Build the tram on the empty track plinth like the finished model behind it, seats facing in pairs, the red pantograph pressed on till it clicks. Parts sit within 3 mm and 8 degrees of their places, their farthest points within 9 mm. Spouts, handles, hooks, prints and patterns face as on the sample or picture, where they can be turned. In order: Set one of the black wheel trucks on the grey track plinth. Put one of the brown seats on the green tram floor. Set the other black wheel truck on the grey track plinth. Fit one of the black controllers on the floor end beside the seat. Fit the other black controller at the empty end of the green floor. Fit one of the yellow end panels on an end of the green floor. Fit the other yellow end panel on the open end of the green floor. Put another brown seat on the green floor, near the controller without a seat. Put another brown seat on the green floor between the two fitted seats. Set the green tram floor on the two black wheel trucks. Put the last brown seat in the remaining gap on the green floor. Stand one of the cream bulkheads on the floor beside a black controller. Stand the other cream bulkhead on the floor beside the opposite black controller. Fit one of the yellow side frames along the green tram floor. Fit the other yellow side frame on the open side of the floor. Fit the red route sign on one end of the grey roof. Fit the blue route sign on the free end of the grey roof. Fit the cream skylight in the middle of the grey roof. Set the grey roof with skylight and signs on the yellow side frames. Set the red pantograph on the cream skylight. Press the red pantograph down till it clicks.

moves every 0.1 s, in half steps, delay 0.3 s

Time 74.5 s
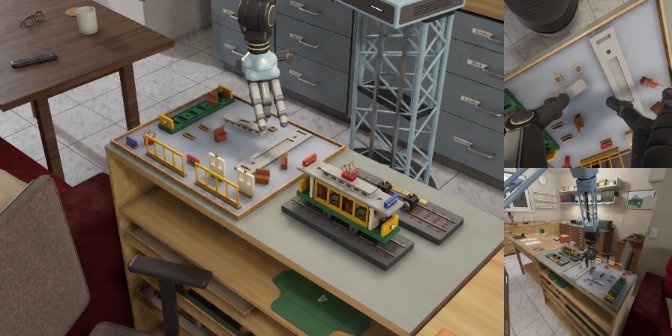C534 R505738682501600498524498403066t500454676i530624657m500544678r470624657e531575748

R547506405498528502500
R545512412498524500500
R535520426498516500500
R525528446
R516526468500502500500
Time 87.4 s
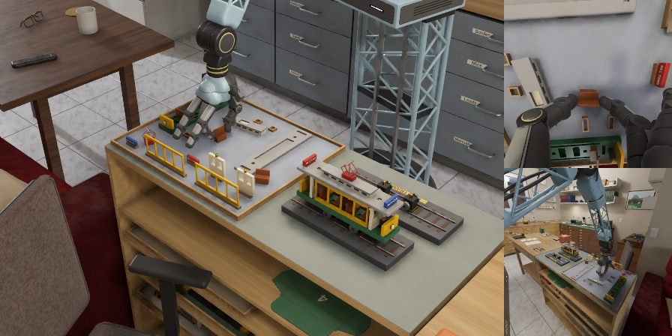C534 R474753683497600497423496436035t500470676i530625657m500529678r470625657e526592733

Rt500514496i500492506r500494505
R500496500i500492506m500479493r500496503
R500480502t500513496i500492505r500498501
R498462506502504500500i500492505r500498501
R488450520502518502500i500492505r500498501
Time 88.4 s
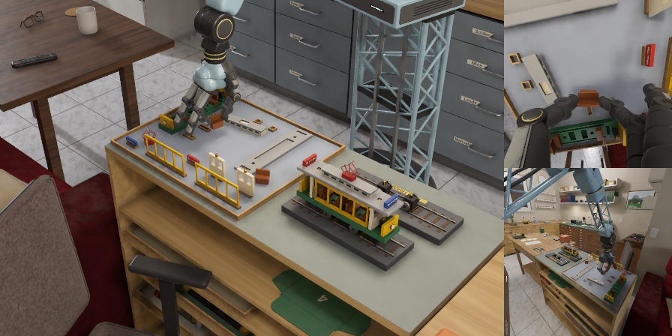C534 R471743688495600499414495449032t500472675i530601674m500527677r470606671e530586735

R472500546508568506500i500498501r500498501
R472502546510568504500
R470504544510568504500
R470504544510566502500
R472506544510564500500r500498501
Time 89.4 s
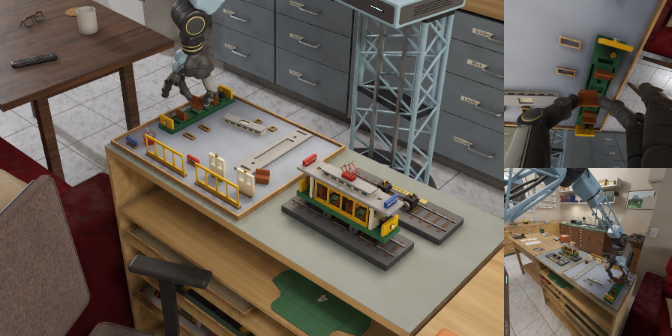C534 R458742710500598518417490555032t500472675i530597676m500527677r470600674e537594723

R496516508
R500510502
hold
hold
R500500500
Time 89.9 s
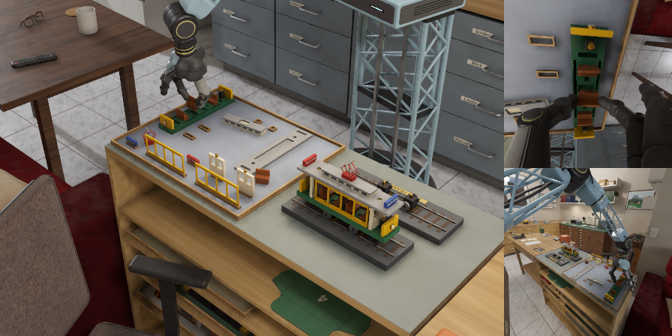C534 R454746716503598521427488568032t500472675i530597676m500527677r470600675e533599722

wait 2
R500504498498500500500
R500508498
R500510500498500500500
R500510500498500502500
R500508498496500502500
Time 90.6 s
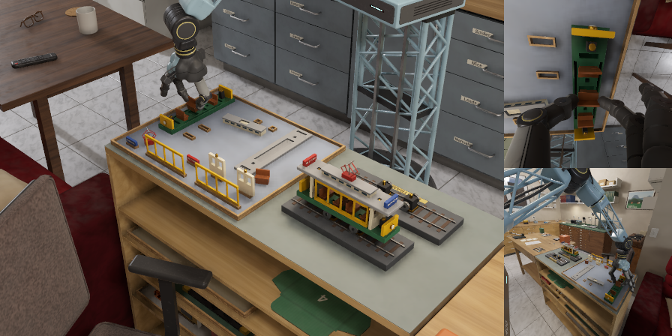C534 R454747715503598520427488568032t500472675i530597676m500527677r470600675e533599722

R502508496492500502500
R502508500484500504500
R502508506478500508500
R502508510478500508500
R502510508482500506500
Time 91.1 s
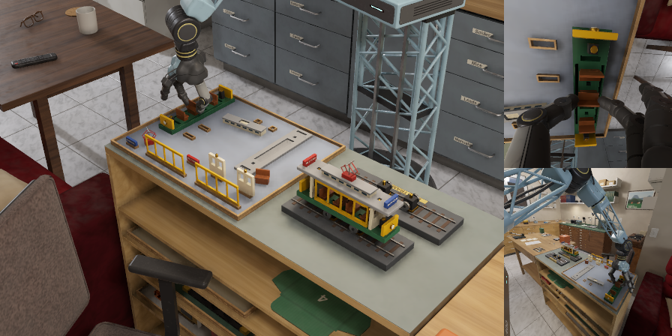C534 R454750715502599516427490568032t500472675i530597676m500527677r470600675e531599723

R500512506484500504500
R500508504
R500504504494502502500
hold
R500504500500500500500
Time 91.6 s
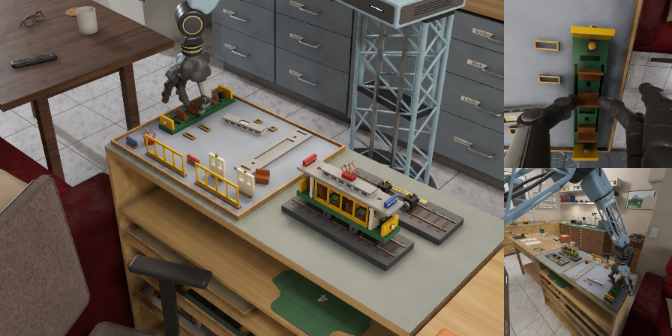C534 R454752716496600500428497569032t500472675i530597676m500527677r470600675e526592733

Rt500512496m500481494r500499500
Rt500505499m500491498
R500502500t500499500m500500501r500501500
Rm500501500
hold
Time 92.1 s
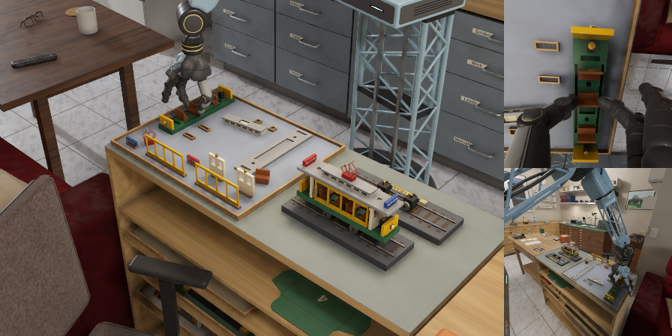C534 R454752716495600499428498569032t500472675i530597676m500527677r470599675e525591735

R500502502t500499500m500500499r500499500
R500500502t500498500m500501500
R500496502t500493500i500505497m500506500r500504497
R500492500t500488500i500515491m500510500r500515491
R500478500t500487500i500520487m500512500r500516490
R500462500t500488500i500516489m500512500r500515489
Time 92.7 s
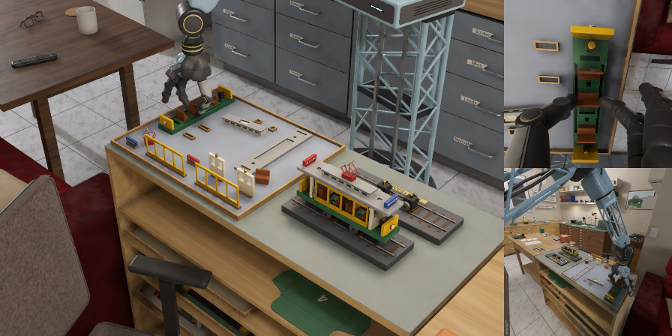C534 R454752716496600499428498569036t500470675i530597676m500529677r470599675e525591735

R504450506502500498500t500489501i500513490m500511501r500511491
R510448512504500496500t500488501i500509493m500512501r500509493
R512470514506500496500t500491500m500508500
R506498510m500504500r500503498
R504518504
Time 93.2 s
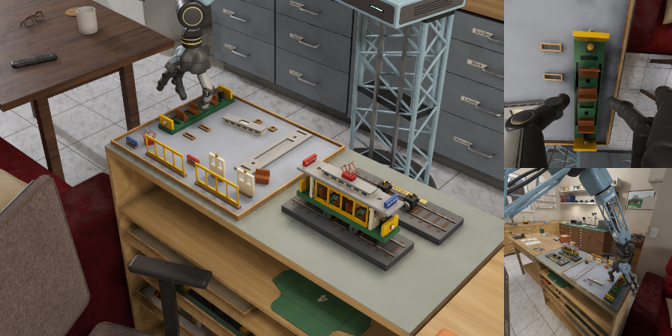C534 R454745717496600499428498569068t500454676i530618662m500545678r470619662e528587736

R500516500
R500506500r500501499
Rr500502498
hold
hold
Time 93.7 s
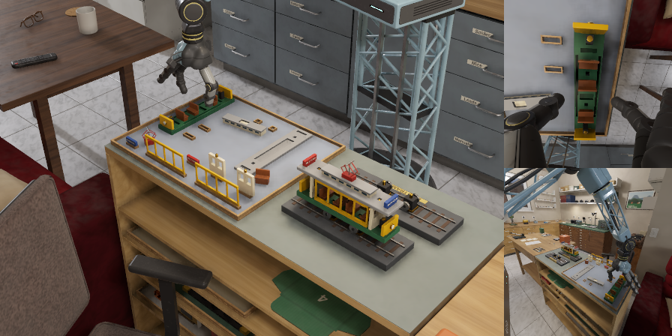C534 R456744719498600502428497569085t500445676i530624657m500553678r470623658e530586736

R500512500t500503500m500498500r500502498
R500524500t500505500m500495500
R500534500500500498500t500505500
R500536500t500505500m500495500
R502536500t500505500m500495500
R502532500t500505500m500495500
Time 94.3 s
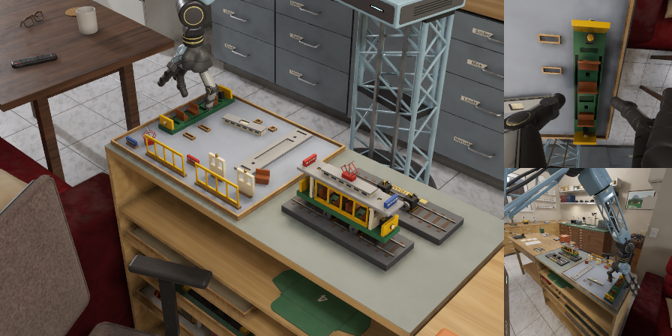C534 R456747719498600502428497569079t500448676i530624657m500550678r470622659e529588735

R502524500t500505500m500495500
R500516500t500505500m500495500
R498508500t500505500m500495500
Rt500505500m500495500
Rt500505500m500495500
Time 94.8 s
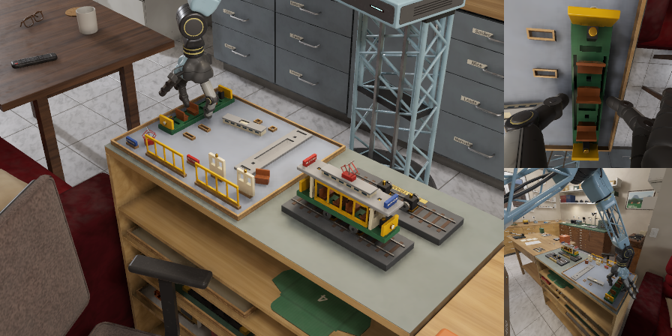C534 R456755719499600502428498569065t500454676i530624657m500543678r470622659e525593734

Rt500505500m500495500
Rt500504499m500493498r500502498
Rt500513497i500496504m500478494r500499501
Rt500522494i500493506m500466489r500495504
Rt500524493i500493506m500463487r500492506
Rt500526493i500492506m500463487r500492506
Ri500492506r500492506
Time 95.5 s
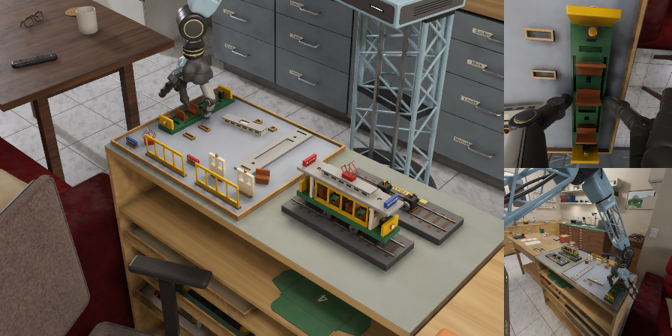C534 R456756719498600502428498569055t500459676i530624657m500538678r470622660e524594734

R500496500i500492506r500492505
R502480500t500525493i500492505r500493504
R508458494500498500500
R526438476500492500500i500496502r500494503
R550434457500482500500t500523493i500494503m500464486r500493504
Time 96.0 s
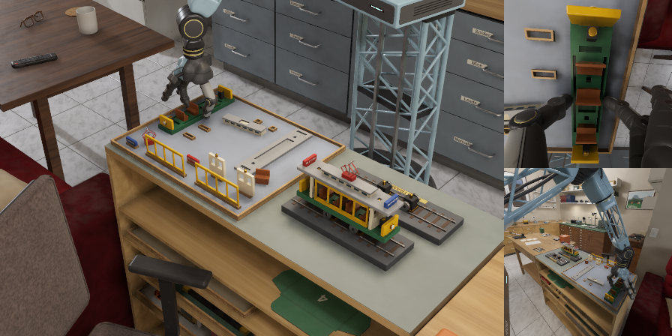C534 R456755719498600502428498569052t500461675i530612668m500536678r470609669e525594734

R569440441500462500500t500522494i500494503r500493504
R575452435502446500500t500521494i500494503r500495502
R573464439502434500500i500495502m500463485
R567474443500430500500i500495502r500498501
R565476445500428498500e528476506
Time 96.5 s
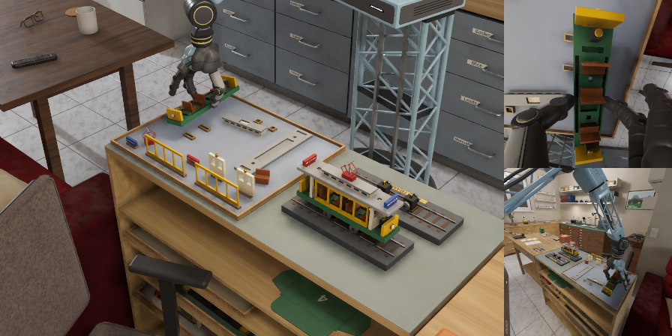C534 R465742711498600501419498559045t500465675i530602673m500534678r470599675e535583734

R563474447500428498500e526478504
R563474445500428498500
R563474447500428500500
R563474449500428500500
R565474447500428500500
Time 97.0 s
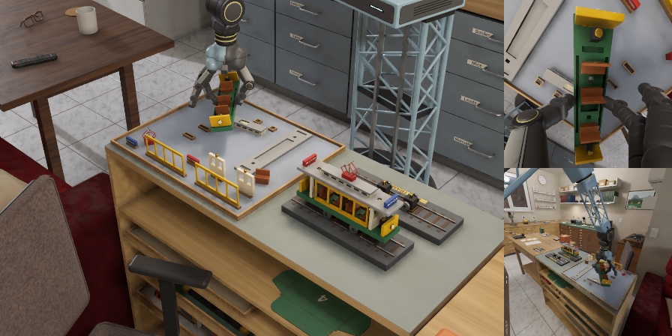C534 R482735696497600501400497501045t500465675i530596676m500534678r470596676e544576735

R563476445500428498500
R561474445500428498500
R561474447500428500500
R563474447500428500500
R565476447500428498500
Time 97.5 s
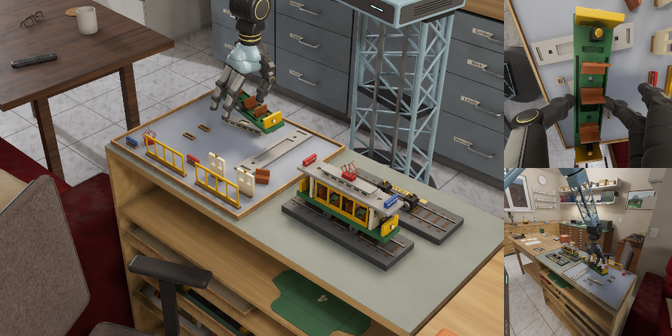C534 R496730683497600499416497446045t500465675i530595676m500534678r470596676e549571737

R563474447500430498500
R561474447500430500500
R563474445500428500500
R563476445500428500500
R563476447500428498500
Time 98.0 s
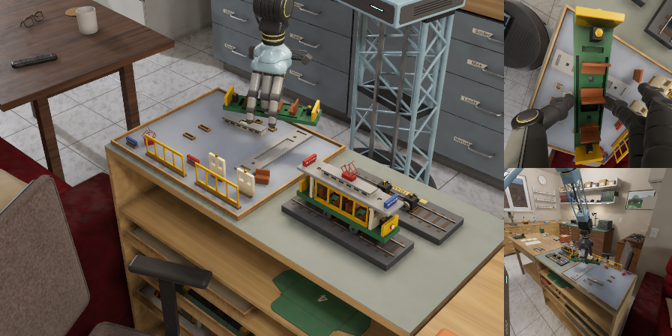C534 R512724669498600498466498406045t500465675i530595676m500534678r470596676e551569738

R563476447500428498500
R563478447500430500500
R563480445498430500500
R565480445498428498500
R563480447500428498500
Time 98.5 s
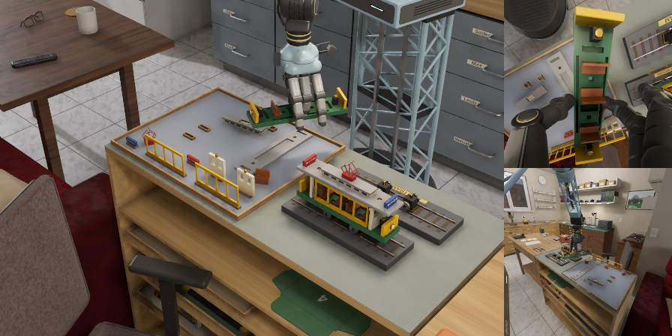C534 R528718655499600498530498405045t500465675i530595676m500534678r470596676e551570737

R563482447500428500500
R565486445500428500500
R565486443498428500500
R565490445498430498500
R565492445500430498500
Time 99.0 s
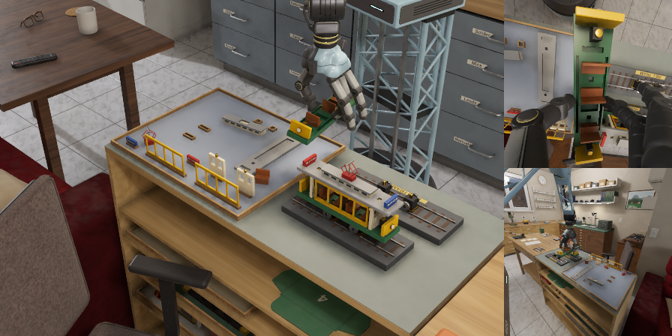C534 R545713639501600499585499447045t500465675i530595676m500534678r470596676e550574732

R567498445500428500500
R565502443498428500500
R565506445498428500500
R565512445500430498500
R571526441500432498500
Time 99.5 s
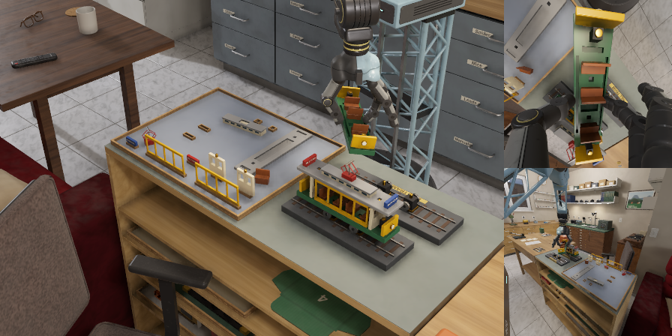C534 R562711624502600500600498508045t500465675i530595676m500534678r470596676e550583723

R573544439498440500500
R567564445498458500500m500462484r500499500
R554576457498478500500
R534578470498492500500
R518568484
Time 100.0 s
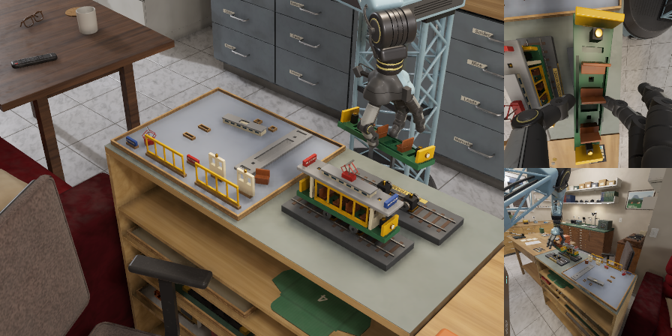C534 R579717609502600501577498564045t500465675i530595676m500534678r470596676e553599710

R508550494
R502532498
R500518500
R500510502
hold
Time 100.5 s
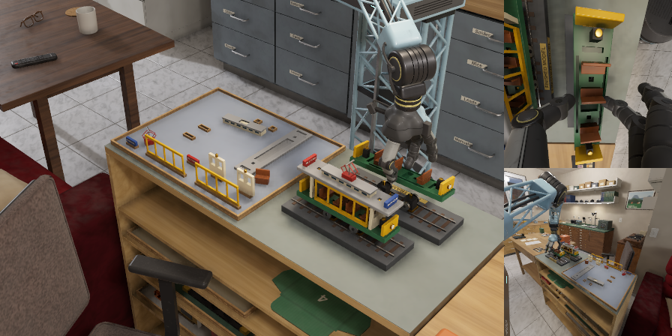C534 R588735602502600501570498572045t500465675i530595676m500534678r470595676e558614700

hold
hold
hold
hold
hold
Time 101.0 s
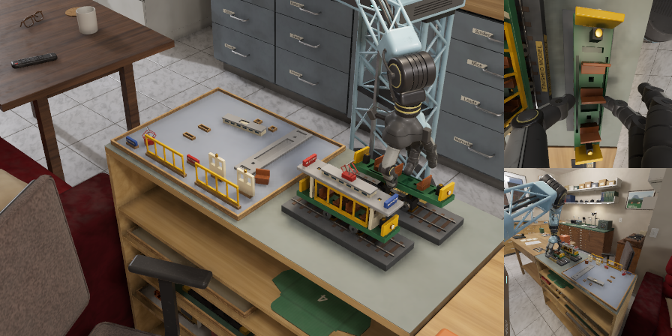C534 R588738601502600501570498572045t500465675i530595676m500534678r470595676e558615699

R498496502
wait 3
R500498500502500498500
R498498498
R496500496506500496500
R496500498508500494500t500520495
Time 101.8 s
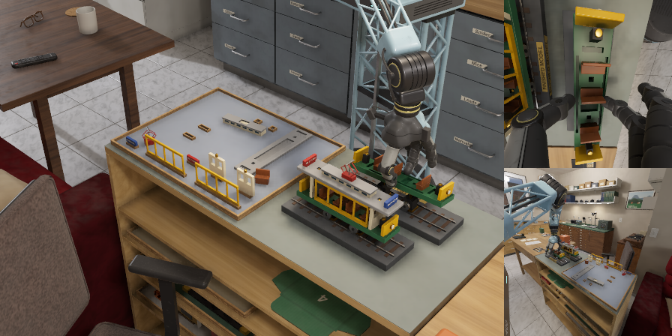C534 R588738602502600501570498572045t500465675i530595676m500534678r470595676e558615699

R496502496510500494500
R494500496510500494500
R498500496508500494500
R498500498506500494500
R496500498504500496500
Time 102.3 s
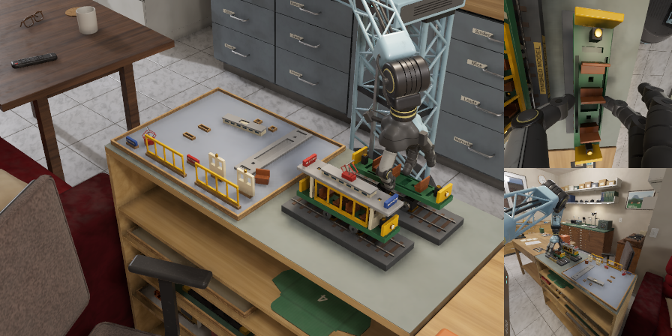C534 R587738601505600506570492571045t500465675i530595676m500533678r470595676e557620698

R496498498504502498500
hold
R500498500502500500500
hold
hold
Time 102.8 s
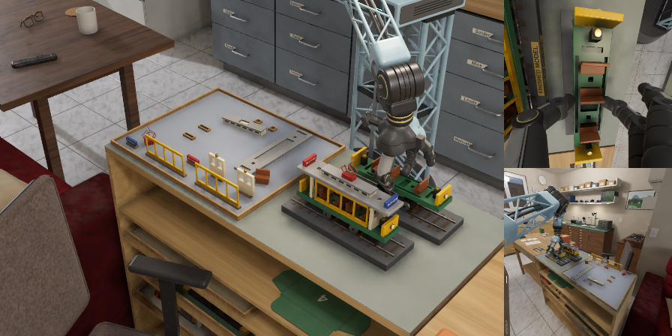C534 R586739600510599512570485570045t500464675i530595676m500533678r470595676e557625696

hold
R500500502
R500504502498500500500
R500508504
R500508504
R500510502
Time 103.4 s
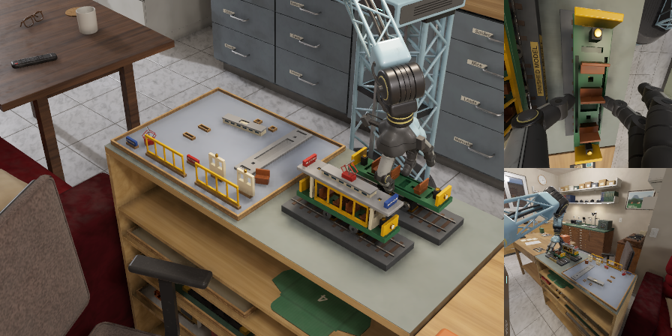C534 R586739600509599512569485570045t500464675i530595676m500533678r470595676e557626695

R500510500
R500510500
R500512500
R500512500
R500512502
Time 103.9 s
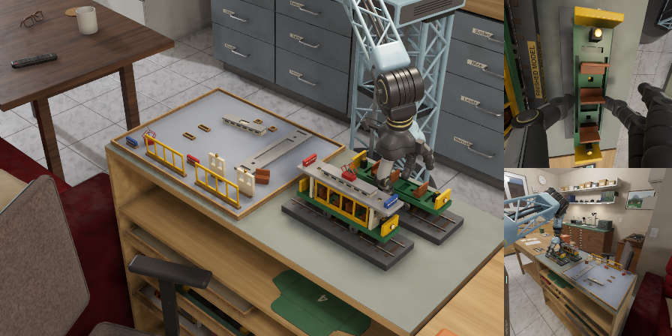C534 R586742600509599512569485570045t500464675i530595676m500533678r470595676e557627695

R500512502
R500512502
hold
hold
R500510502
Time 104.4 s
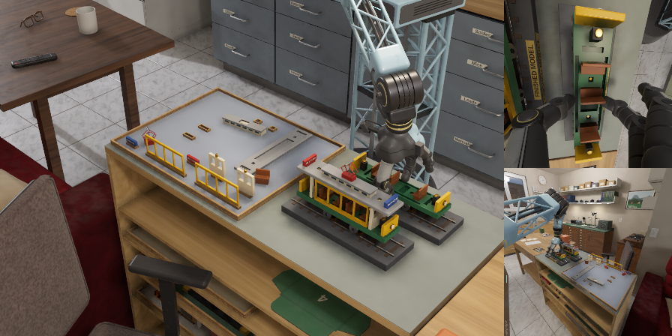C534 R586743600510599512569485571045t500465675i530595676m500533678r470595676e557628695

R500512502
R500514502
R500516502
hold
R502518502
hold
Rt500522493m500464486
hold
R500514502
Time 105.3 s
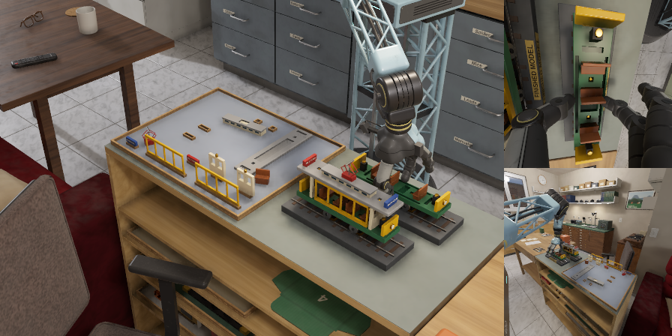C534 R586744600510599512569485570045t500465675i530595676m500533678r470595676e557628695

R500506502
R502502502
hold
hold
Rt500513497m500475492
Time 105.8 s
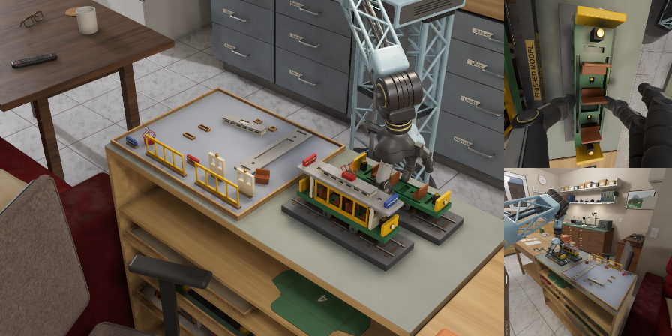C534 R586744600510599512569485571045t500466674i530595676m500534678r470595676e557628695

Rt500503500m500494499
Rt500499500m500501500
hold
Rt500499500m500501500
R500502502t500499500m500502500
R500496502t500496500m500505500
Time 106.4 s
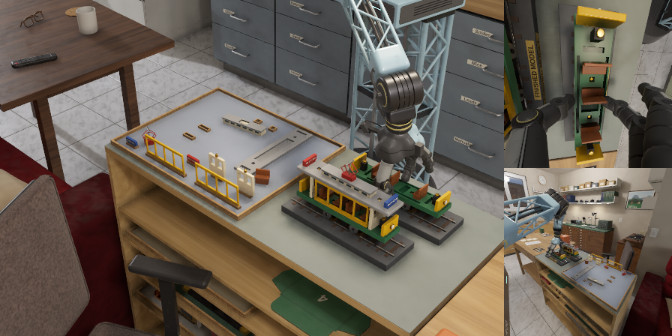C534 R586744600509599512569485570046t500465675i530595676m500535678r470595676e557628695

R500490502t500491500i500512494m500510500r500512494
R498472502t500486501i500520489m500511500r500517491
R492452504498502500500t500488501i500520488m500507500r500520488
R472430510498504502500t500494501i500515489m500503500r500516489
R448420519500510502500t500499500i500510492r500513490
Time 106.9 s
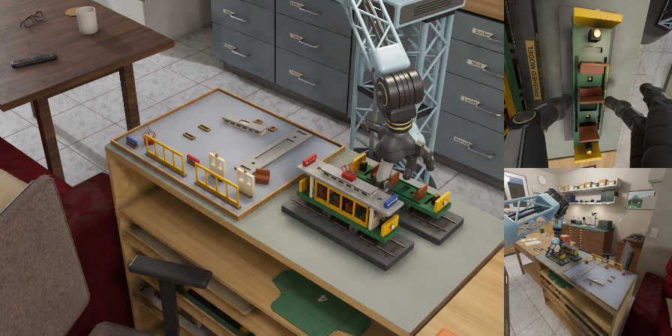C534 R586743600510599512569485570060t500459675i530602673m500542678r470601673e557627695

R422424529498524502500t500501500i500507494
R406436535498536502500r500504496
R398448539498544502500i500502498r500502498
R396458537498546502500
R394466537498546504500
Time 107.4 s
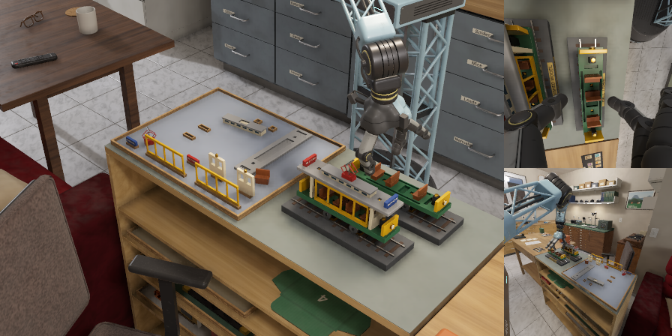C534 R577727604509599509575487565072t500451676i530622659m500546678r470623659e551614702

R390468539498546506500
R392472541498546504500
R392474541498544504500
R390482539500544504500
R390488539500546506500
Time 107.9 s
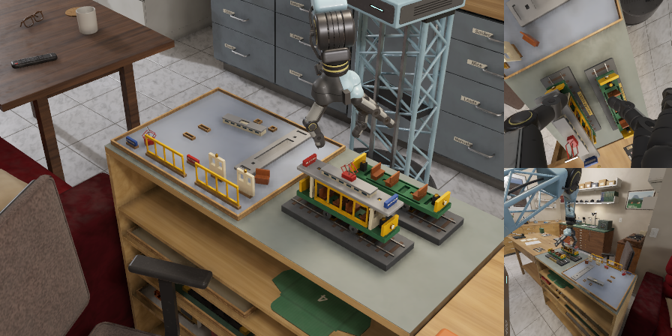C534 R548716615508600502596492526072t500451676i530624657m500546678r470624657e540599716

R392502539500546506500
R394518539500544506500
R404544535500534504500
R422570527500524504500e466534502
R450594517500512502500
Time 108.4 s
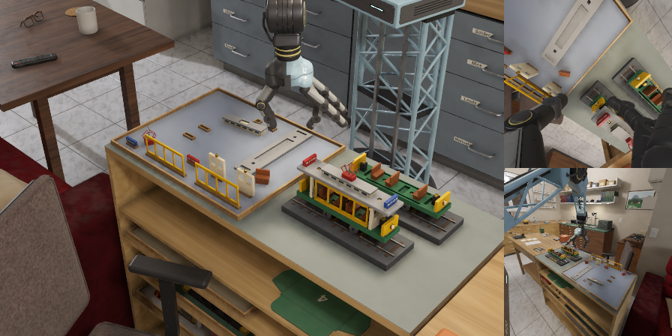C534 R520713625504600499599495486072t500451676i530624657m500546678r470624657e533592727

R476604510500504502500
R492594504
R500578502500500502500
R500554500
R502538500
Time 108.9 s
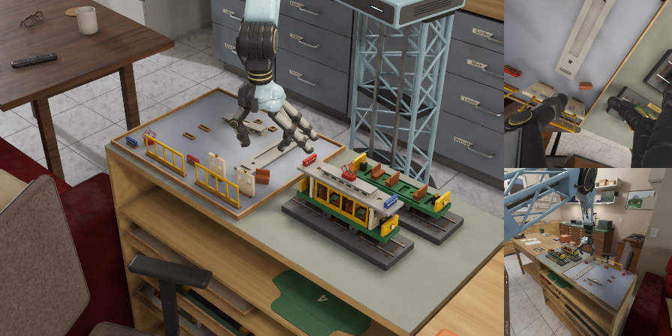C534 R505734630503600498596497471072t500451676i530624657m500546678r470624657e526601727

R500520500
R500512500
R500506500
hold
hold
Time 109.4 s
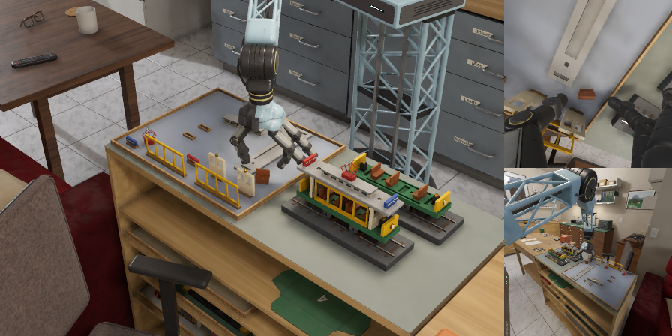C534 R505745631502600499596498471072t500451676i530624657m500546678r470624657e524608723

hold
R498502500t500503500m500497500
R498504498t500505500m500495500
R498510498500498498500t500505500m500495500
R498514498t500505500m500495500
R496520500t500505500m500495500
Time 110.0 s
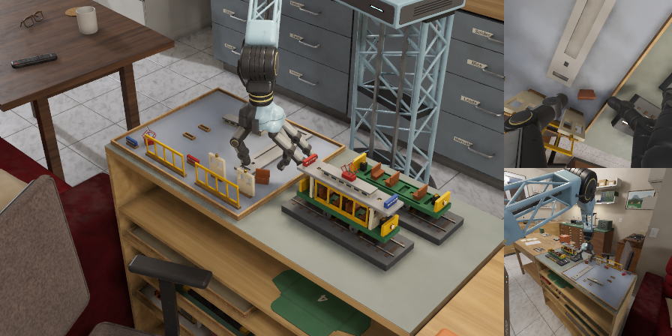C534 R505746630502600498596498471069t500452676i530624657m500545678r470624657e524609723

R498522500t500505500m500495500
R500522500t500505500m500495500
R500518500t500505500m500495500
R500514500t500505500m500495500
R500508500t500505500m500495500
